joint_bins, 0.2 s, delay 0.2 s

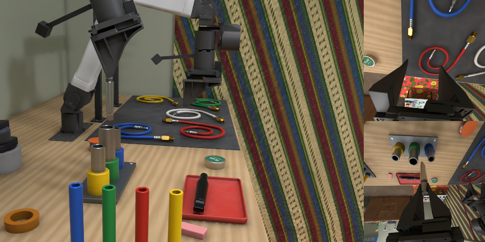R joints 59 16 62 88 105 43, 250 -9 224, 35 7 -94, -24 97 -2, 14. L joints 1 23 78 78 91 -1, 396 296 114, 1 1 -100, 3 100 1, 75. Camera 439 -721 315, -5 97 -25, 100 6 4

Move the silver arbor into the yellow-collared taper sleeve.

118 110 150 127 132 141 15 128 128 128 128 128 128 255
